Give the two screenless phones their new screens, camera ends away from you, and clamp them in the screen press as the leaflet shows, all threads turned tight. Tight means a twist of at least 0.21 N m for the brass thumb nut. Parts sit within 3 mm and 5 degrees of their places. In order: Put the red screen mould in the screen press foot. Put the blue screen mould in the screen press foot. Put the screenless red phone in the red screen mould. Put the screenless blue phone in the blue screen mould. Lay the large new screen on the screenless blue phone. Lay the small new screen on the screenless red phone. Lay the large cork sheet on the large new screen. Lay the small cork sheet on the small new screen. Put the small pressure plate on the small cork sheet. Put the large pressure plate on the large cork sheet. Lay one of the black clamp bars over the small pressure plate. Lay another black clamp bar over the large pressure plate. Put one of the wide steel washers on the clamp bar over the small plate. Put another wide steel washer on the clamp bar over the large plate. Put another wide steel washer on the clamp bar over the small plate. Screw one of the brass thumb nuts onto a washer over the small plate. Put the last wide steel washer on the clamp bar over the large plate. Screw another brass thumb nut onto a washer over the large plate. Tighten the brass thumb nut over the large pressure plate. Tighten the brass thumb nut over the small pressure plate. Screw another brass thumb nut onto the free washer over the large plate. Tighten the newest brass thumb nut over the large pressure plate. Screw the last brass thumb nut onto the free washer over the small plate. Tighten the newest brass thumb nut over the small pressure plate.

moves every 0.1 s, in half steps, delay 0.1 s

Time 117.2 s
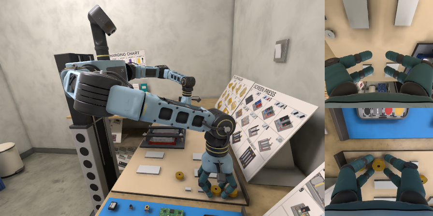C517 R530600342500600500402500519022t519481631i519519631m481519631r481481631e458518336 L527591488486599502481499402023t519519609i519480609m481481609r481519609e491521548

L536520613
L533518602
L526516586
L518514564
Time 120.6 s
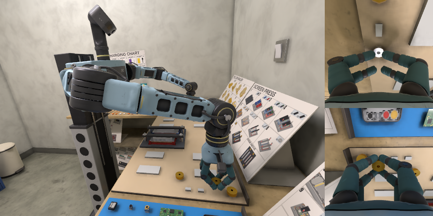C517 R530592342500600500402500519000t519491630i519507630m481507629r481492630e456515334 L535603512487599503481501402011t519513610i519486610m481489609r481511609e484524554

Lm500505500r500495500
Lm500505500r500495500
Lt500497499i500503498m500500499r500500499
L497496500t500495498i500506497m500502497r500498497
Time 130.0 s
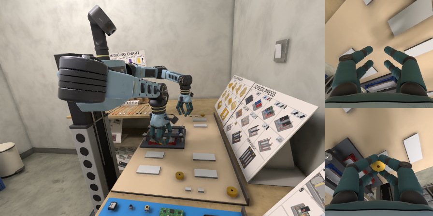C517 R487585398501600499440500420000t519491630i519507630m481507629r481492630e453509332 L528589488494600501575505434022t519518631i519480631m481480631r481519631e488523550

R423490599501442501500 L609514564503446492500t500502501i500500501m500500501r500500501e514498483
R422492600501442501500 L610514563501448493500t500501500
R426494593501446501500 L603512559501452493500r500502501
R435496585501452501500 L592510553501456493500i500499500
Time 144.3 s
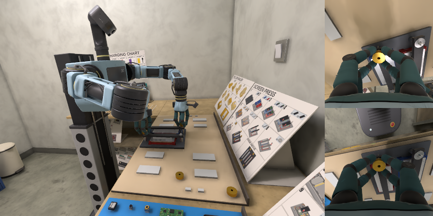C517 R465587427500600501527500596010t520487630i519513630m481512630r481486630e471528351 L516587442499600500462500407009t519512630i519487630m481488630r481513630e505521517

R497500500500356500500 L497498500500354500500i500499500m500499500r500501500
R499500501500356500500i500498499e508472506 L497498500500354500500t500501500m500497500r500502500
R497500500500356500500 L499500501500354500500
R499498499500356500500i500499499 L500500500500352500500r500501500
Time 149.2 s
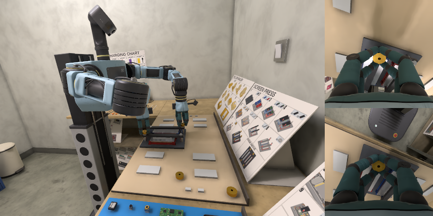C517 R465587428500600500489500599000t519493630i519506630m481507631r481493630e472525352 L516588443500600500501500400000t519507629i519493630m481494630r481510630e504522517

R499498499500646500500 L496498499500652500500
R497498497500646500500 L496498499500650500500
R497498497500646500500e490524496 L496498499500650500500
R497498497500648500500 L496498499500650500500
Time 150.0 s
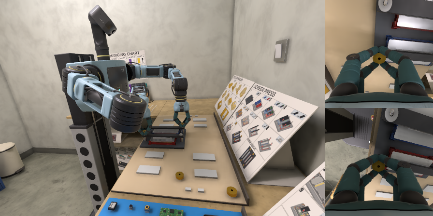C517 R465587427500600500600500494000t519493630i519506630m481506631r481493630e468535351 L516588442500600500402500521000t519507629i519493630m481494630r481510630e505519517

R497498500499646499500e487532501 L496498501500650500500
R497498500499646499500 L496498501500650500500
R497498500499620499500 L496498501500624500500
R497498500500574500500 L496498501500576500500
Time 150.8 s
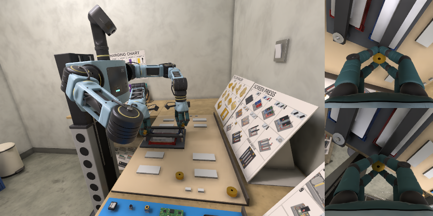C517 R465588427500600500541500409000t519493630i519505630m481506631r481493631e464544352 L516588442500600500476500597000t519507629i519493630m481494630r481510630e505518517

hold
R497498500499498499500t499504498i500491496m500489495r500510495 L496498501500496500500t499496499i500510495m500509496r500491496
R497498500499492499500t499499500i500499499m500498498r500503498 L496498501500490500500t499501500i500503498m500502498r500497498
R497498500500476500500t499492501i500508501m500507500r500494500 L497498500500474500500t499507501i500494500m500493500r500504500
R499498501500454500500t499491501i500511501m500511500r500492500 L497498500500452500500t499509502i500491501m500491501r500506501
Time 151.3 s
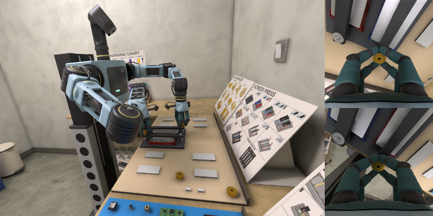C517 R465588427500600500542499409000t519493630i519505630m481506631r481492631e465544352 L516588442500600500475500597000t519507630i519492631m481493630r481510630e505518517

R499498501500418500500t499490502i500511501m500511501r500491501e511474494 L497498500500416500500t499509502i500491501m500491501r500507502
R497498500500386500500t499493501i500510500m500508500r500492500 L497498500500384500500t500506501m500493501r500506501
R497498500500366500500t500498500i500504500m500503500r500497500 L497498500500364500500t500502500i500497500m500497500
R499500501500360500500t500501500i500501500 L499500499500356500500r500501500
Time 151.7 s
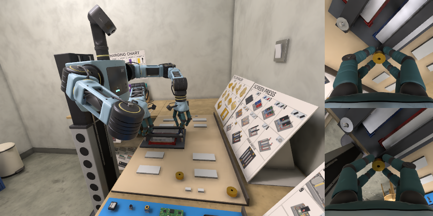C517 R465587427500600500575499434018t518482631i519517631m481517631r481483631e466540352 L516587442500600500437500578017t518517631i519484631m481484631r481517631e505518516

R499500501500358500500i500498500m500499500r500501500 L499500501500354500500t500499500i500501500m500501500r500499500e500502500
R500500500500356500500 L499498501500352500500i500501500
R499498499501356501500r500501500e511460494 L499498501501352499500
R497498500501356501500 L497498500501352499500
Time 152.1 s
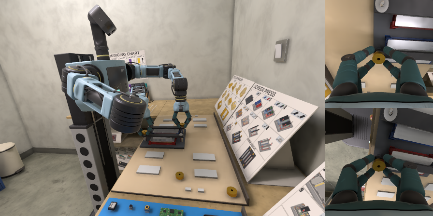C517 R465587427501600500597499523018t518483631i519517631m481517631r481483631e469533351 L516587442500600500400500492017t518517631i519483631m481483631r481517631e505519516

R497498500500356500500 L497498500500352500500
R497500500500356500500 L497498500499352499500
R499500501500356500500 L499500501500352500500
R500500500500356500500 L499500501500352500500
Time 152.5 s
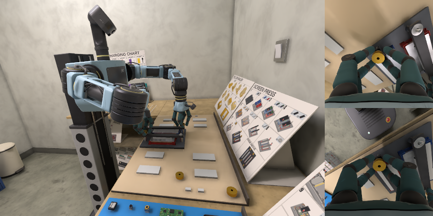C517 R465587427500600501555499583017t518483631i519516631m481517631r481483631e470529351 L516587442500600500434500425017t518517631i519484631m481484631r481517631e505520517

R499498501500356500500 L500500500500352500500
R500498500500356500500e508470506 L497498500500354500500
R499498501500356500500 L497500500500354500500e500504497
R497500500500356500500 L497498500500352500500
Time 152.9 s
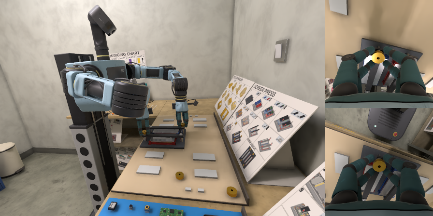C517 R465587427500600501473499596017t518483631i519516631m481517631r481483631e472525352 L516587442499600500516500401017t518517631i519484631m481484631r481517631e504522517

R497500500500356500500 L499498501500352500500
R497500500500356500500 L499498501500352500500
R499498501500356500500e508468509 L499500501500352500500
R499498501500356500500 L497500500500352500500
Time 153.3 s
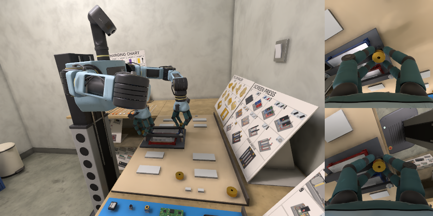C517 R465588427499600500410499543017t518483631i519516631m481517631r481483631e473520352 L516587442500600499586500449017t518517631i519484631m481484631r481517631e504523517

R499498501500356500500 L497500500501352501500
R499500501500358500500 L500498500500352500500
R499500499501358499500 L500500500500352500500
R499500499501356499500 L497500500500354500500
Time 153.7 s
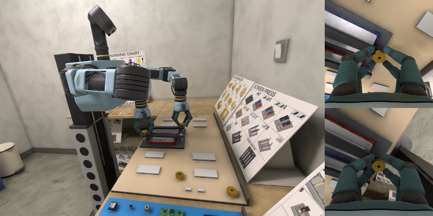C517 R465587427499600499408499460017t518483631i519516631m481517631r481483631e474515354 L516587442500600500594500534017t518517631i519484631m481484631r481517631e504525517

R499498499501356499500 L497498500500354500500e499508499
R497498500500364500500 L497498500500362500500
R499498501500404500500 L499498501500400500500
R499500501500450500500
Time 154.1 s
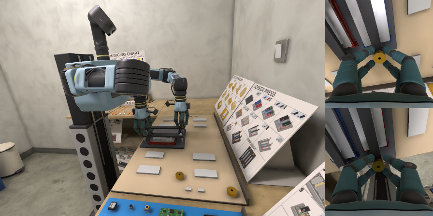C517 R465587427500600500469500405017t518483631i519516631m481517631r481483631e475512355 L516587442500600500535500594017t518517631i519484631m481484631r481517631e503527517

hold
hold
L497500500500500500500
hold
Rt500506500i500496500m500496500r500504500 Lt500494500i500505500m500505500r500495500
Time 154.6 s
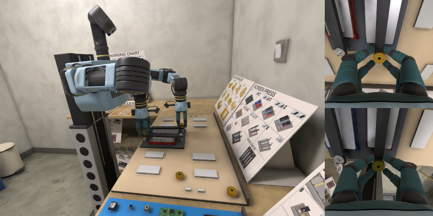C517 R465587427500600500491500400017t518483631i519516631m481517631r481483631e475511355 L516587442500600500513500599017t518517631i519484631m481484631r481517631e503528517

R497498500500502500500 L500498500500502500500
R497498500500506500500t500506500i500495500m500495500r500504500 L500498500500506500500t500494500i500505500m500505500r500495500
R497500500500508500500t500501499i500495500m500495500r500504500 L499498499500508500500t500494500i500505500m500505500r500495500
R497500500500510500500t500500499r500505500 L497498500500510500500t500500499i500505500m500505500r500495500
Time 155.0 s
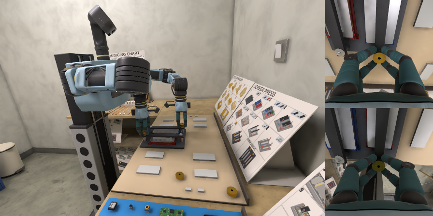C517 R465587427500600500489500401008t518488632i519512631m481513631r481487631e475511355 L516587442500600500514500599007t519511632i519488631m481488631r481513631e503528517

R497500500500512500500i500495500m500500501 L499498499500512500500i500506500m500505500r500499500
R497500500500522497500t500504499i500497499m500497499r500503499 L499500499500522500500t500501499i500500499m500506499
R499500501499558499500t500508497i500493496m500492496r500507496 L499500499500560500500t500496499i500504498m500504498r500495498
R499500501500600500500t500509497i500490495m500489495r500510495e499508496 L499500501499604499500t500493498i500508496m500507496r500489496
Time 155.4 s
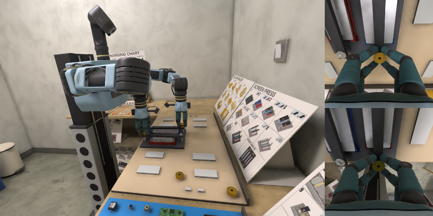C517 R465587427500600500479500402005t519489631i519510631m481511631r481489631e475511355 L516587442500600500524500597005t519512631i519491632m481492631r481512632e503528517

R499500501500632500500t500508497m500490495r500510495 L499498501499634499500t500492498i500510496m500508496r500488495
R497498500500644500500i500490496m500490496r500510496 L499498501500646500500t500493497i500511495m500509495r500488494
R497498500500646500500r500509496 L499498499500650500500t499493497i500512494m500510495r500488494
R499498499500646500500 L499498499500650500500t499493497i500514494m500511495r500487494
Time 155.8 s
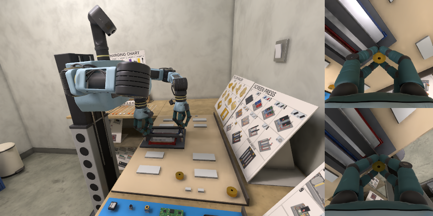C517 R465588427500600500412500452000t519492630i519507630m481508630r481491630e474515354 L516588442499600500590501543001t519508630i519491631m481494630r481508630e504526517

R500498500500646500500m500491496 L499498499499650499500
R500498500500646500500 L499498499499650499500
R499498499500646500500 L499498499499652499500
R499498499500648500500 L499498499500652500500e503484497
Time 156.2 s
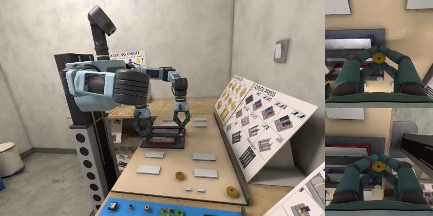C517 R465588428499600500403499526000t519493630i519508630m481508630r481491630e473519353 L516588442499600500595501467000t519508630i519491631m481495630r481507630e504525517

R499498499500648500500 L500498497500650500500
R499498499500648500500e493522499 L500498497499650499500
R499498499500646500500 L500498497499650499500
R499498499500646500500 L499498499499650499500
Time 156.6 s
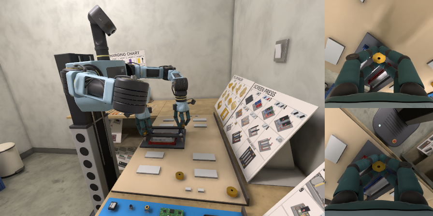C517 R465588428500600500468500595000t519493630i519507630m481508630r481491630e472524352 L516588442499600500523500403000t519507630i519491631m481494630r481507630e504522517

R499498499500646500500 L499498496500650500500
R499498499500646500500 L499498496500650500500
R499498499500646500500e490526496 L499498496500650500500
R499498499500648500500 L497498497499650499500
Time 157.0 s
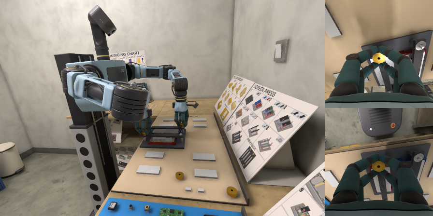C517 R465588428500600500542500591000t519493630i519508630m481508630r481491630e471528351 L516588442500600501448501415000t519507630i519491631m481494630r481507630e505521516

R499498499500648500500 L497498497499652499500
R497498500500648500500 L497498497500652500500
R496500499500646500500e489530500 L497498497500652500500
R497498500500646500500 L497498497501650501500
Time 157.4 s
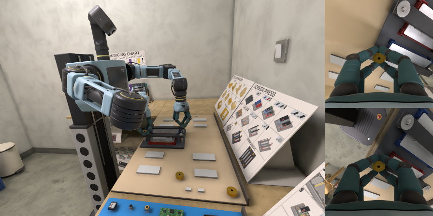C517 R465588428500600501599500515000t519492630i519507630m481508630r481491630e468535351 L516588442501600501400501499000t519507630i519491631m481495630r481507630e505520516

R497498500499646499500 L497498497500650500500
R497498500499646499500 L497498497500650500500e501488496
R497500500499646499500 L496498499500650500500
R497500500500638500500 L496498499500642500500
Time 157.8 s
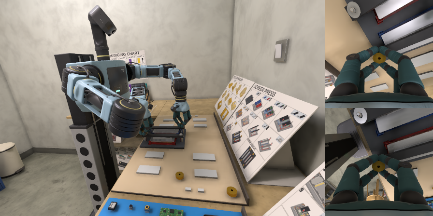C517 R465588427500600500582500443000t519492630i519507630m481508630r481491630e467539352 L516588442501600500428501569000t519507630i519492631m481495630r481508630e505519517

R497498500500600500500 L496498499500602500500
hold
hold
Rt499503499i500495498m500495498r500505498
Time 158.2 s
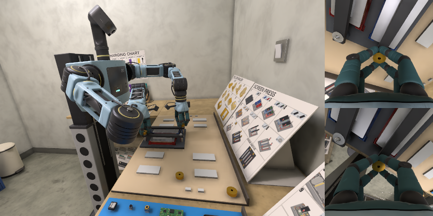C517 R465588427500600500541500409000t519492630i519507630m481508630r481491630e464544352 L516588442501600499475501597000t519507630i519492631m481495630r481508630e505517517

hold
hold
Ri500495497
hold
hold
R496498501
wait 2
R497498500500498500500 L496498499500498500500
R497498500500492500500t500500499i500498499m500498499r500502499 L497498500500492500500t499498499i500508496m500505497r500493497
R497498500500476500500t500495500i500504500m500504500r500496500e506486497 L497498500500474500500t499504501i500499499m500496500r500502500
